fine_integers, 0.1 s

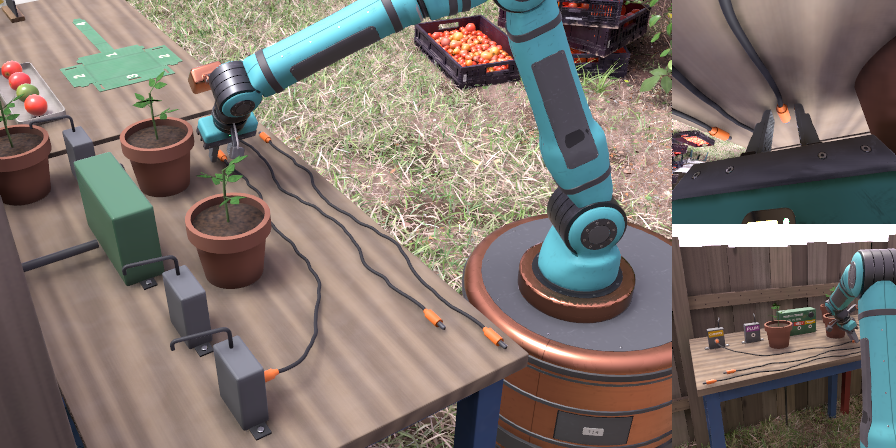R 686 -478 818, -7 -51 -86, 99 -14 0, 30. Camera 1392 873 1661, -49 -66 -57, -79 61 -2
68627,-47784,81760,20613,17909,-5732,2962

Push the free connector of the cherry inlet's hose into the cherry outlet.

68627,-47784,81629,20610,17915,-5727,2962
